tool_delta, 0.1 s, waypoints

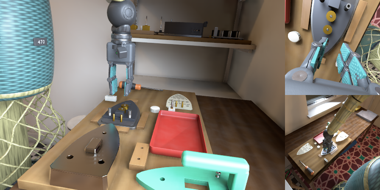R -62 187 634, 0 100 0, -99 1 16, 35. Camera 280, 2 31 95, 100 -5 0

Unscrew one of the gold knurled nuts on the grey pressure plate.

R518481499500500500500
